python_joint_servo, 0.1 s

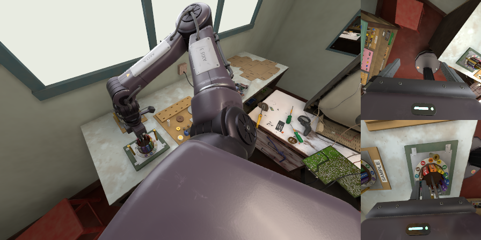R joints -51 128 35 120 -59 6 83, 416 -271 92, 5 -1 -100, -91 40 -5, 5. L joints 147 26 -133 95 -75 48 146, 494 180 336, 0 0 -100, 0 -100 0, 110. Torso joints 726. Base. Head -63 50. Camera 90 -70 612, 28 -57 -77, -89 -45 0
right.servo_j([-0.897, 2.227, 0.619, 2.102, -1.026, 0.102, 1.454])
right.gripper.move(0.005)
left.servo_j([2.559, 0.445, -2.316, 1.655, -1.311, 0.834, 2.553])
left.gripper.move(0.110)
torso.move(0.726)
base.move(0.000, 0.000, 0.000)
head.move(-1.106, 0.880)

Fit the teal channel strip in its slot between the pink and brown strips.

right.servo_j([-0.897, 2.227, 0.619, 2.102, -1.025, 0.102, 1.454])
right.gripper.move(0.020)
head.move(-1.105, 0.879)
